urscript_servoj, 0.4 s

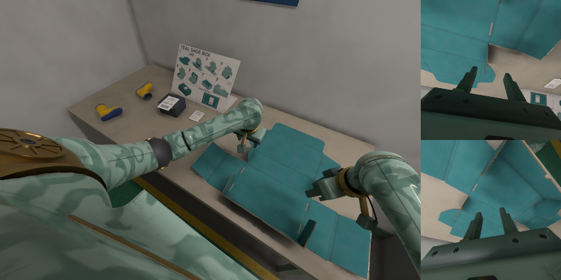R joints 42 24 -47 103 84 -118 43, 459 -101 962, 16 19 -97, -75 66 0, 38. L joints 39 19 -38 90 60 -111 73, 541 168 938, 34 0 -94, -2 100 0, 59. Torso joints 423. Base. Head 35 50. Camera 103 44 1456, 53 37 -77, 57 -82 0
servoj([0.7249, 0.4151, -0.8216, 1.8001, 1.4670, -2.0556, 0.7508]) # right
rq_move(166) # right
servoj([0.6808, 0.3313, -0.6658, 1.5705, 1.0482, -1.9346, 1.2731]) # left
rq_move(119) # left
set_torso([0.423])
set_base([0.000, 0.000, 0.0000])
set_head([0.6110, 0.8713])

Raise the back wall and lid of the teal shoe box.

servoj([0.7262, 0.2326, -0.9105, 1.5116, 1.3944, -1.8745, 0.0187]) # right
rq_move(118) # right
servoj([0.7559, 0.2319, -0.7570, 1.1798, 0.7979, -1.4756, 1.0240]) # left
set_base([0.000, 0.000, 0.0003])
